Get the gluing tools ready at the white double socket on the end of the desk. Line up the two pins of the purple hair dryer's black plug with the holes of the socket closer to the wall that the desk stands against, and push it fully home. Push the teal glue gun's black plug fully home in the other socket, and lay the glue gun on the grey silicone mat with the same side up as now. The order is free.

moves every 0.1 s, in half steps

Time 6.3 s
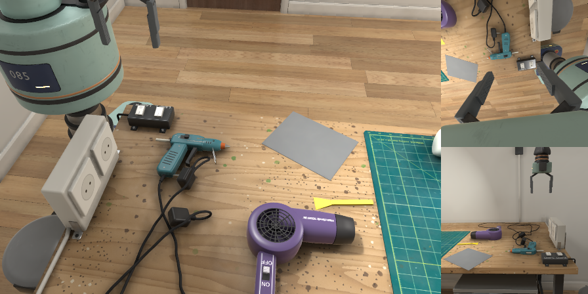C548 R459581386500600500401500514080e408469447

R500500500500500500467
R500502498500496500500
R502508494500490500500
R505518486500482500500
R509530476500472500500
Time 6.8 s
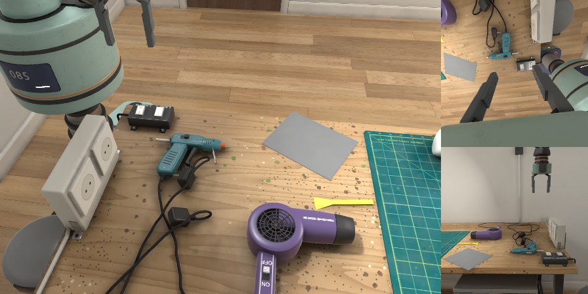C548 R459583385500600500400500509048e409470446

R512536469500464500500
R512540467500460500500
R512540467500458498500
R512542467500458498500
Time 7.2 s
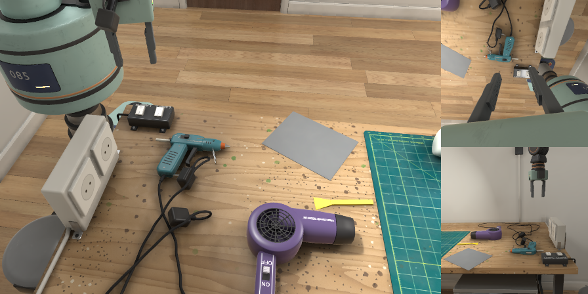C548 R462590379500600500401500484047e413474438

R512540467498458498500
R514540467498460500500
R512540467498460500500
R512542467500458500500
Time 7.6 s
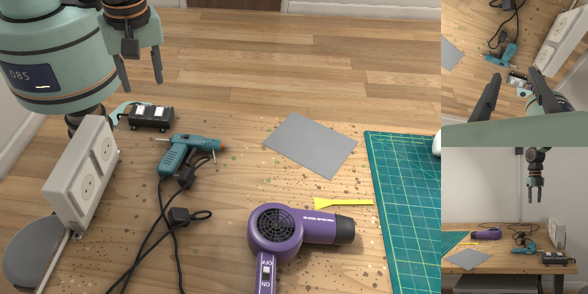C548 R464598373500600500409500458047e417479431

R512540467500458498500
R512540467500458498500
R512540467500460500500
R512540467500460500500
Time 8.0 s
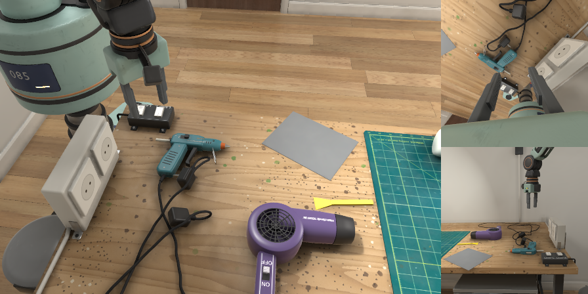C548 R466606367501600500424501436047e418485422

R512540467498458500500
R510542467498458498500
R512542467500460498500
R512542467500460498500
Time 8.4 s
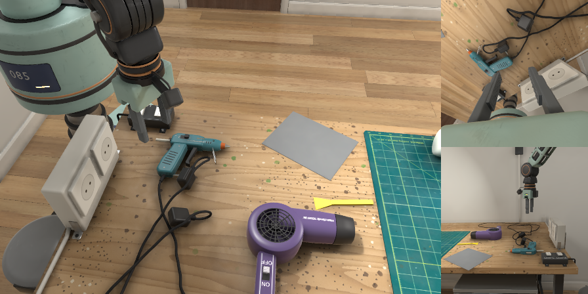C548 R469614361501600500443501418047e420492414

R512540467500460500500
R512538467498458500500
R512540467498458500500
R512542467500458498500
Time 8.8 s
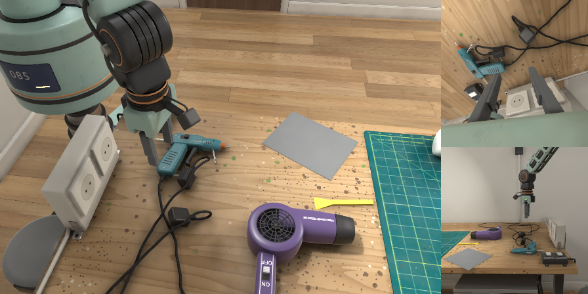C548 R471621354501600500468500405047e421500407

R512542467500460498500
R512540465500460498500
R512540467498460500500
R512540467498458500500
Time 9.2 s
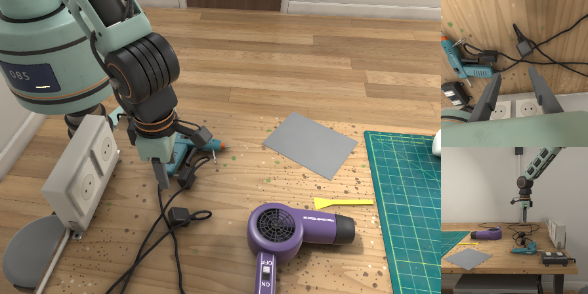C548 R473629348501600501494501400047e421509400

R512540467500458500500
R512540467500460498500
R511534473500466498500
R507524482498476500500
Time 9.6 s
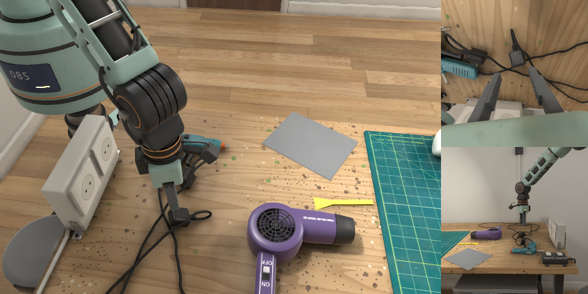C548 R475637342502600501519501402047e421519394

R505512490498484500500
hold
R500500498
hold
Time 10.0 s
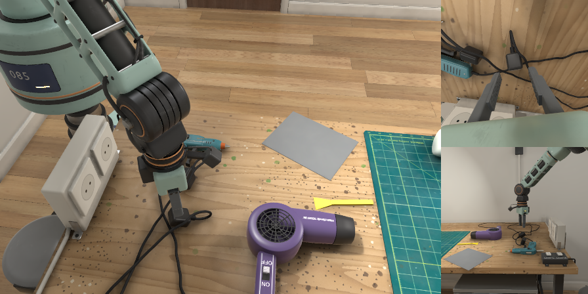C548 R476638341502600500526500403047e421521393

R500500500
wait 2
R498500500502500500496
R492508500504500504500
R482518499508500508500
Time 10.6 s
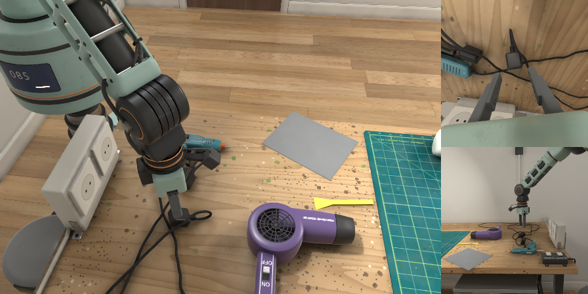C548 R475639340500600502526502403043e421522393

R472532497513502513500
R466540496517502515500
R472544497513500511500
R482542499506500506500
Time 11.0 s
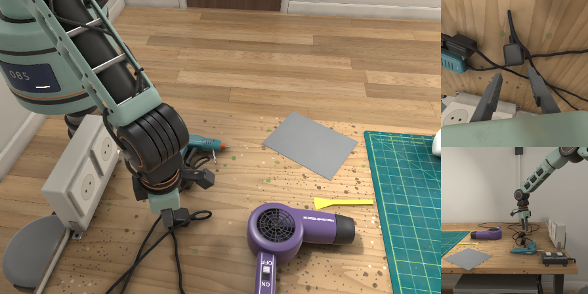C548 R470647340493599511525512404043e422531389

R492536498502500502500
R496532500
R498522500
hold
